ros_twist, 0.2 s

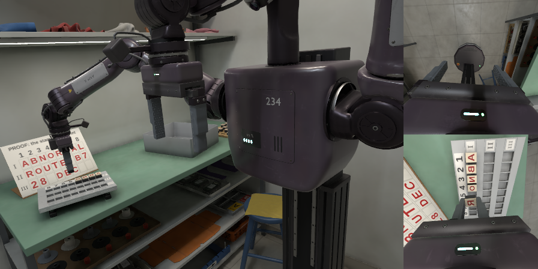R 418 -683 121, -1 2 -100, 10 100 2, 26. L 375 8 344, 0 0 -100, 0 -100 0, 110. Base. Camera 616 375 469, -60 -75 -27, -76 64 -8

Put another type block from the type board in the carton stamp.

right_twist: {linear: {x: 0.035, y: 0.023, z: -0.085}, angular: {x: -0.01, y: -0.02, z: -0.15}}
right_gripper: {position: 0.020}
left_twist: {linear: {x: 0.001, y: -0.002, z: 0.000}, angular: {x: 0.00, y: 0.00, z: 0.00}}
left_gripper: {position: 0.110}
cmd_vel: {linear: {x: 0.000, y: 0.000}, angular: {z: 0.00}}
